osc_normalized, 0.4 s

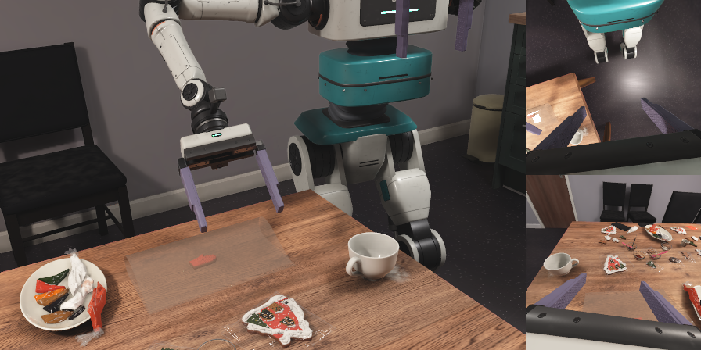R 520 -515 862, 80 4 -59, 0 -100 -7, 125. L 369 -56 1074, 0 0 -100, 0 100 0, 128. Camera 1328 -725 1298, -87 27 -40, 31 95 -4

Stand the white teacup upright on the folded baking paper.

[0.138, 0.369, 0.053, 0.038, 0.298, -0.179, -0.95, 0.000, 0.000, 0.000, 0.000, 0.000, 0.000, -1.00]
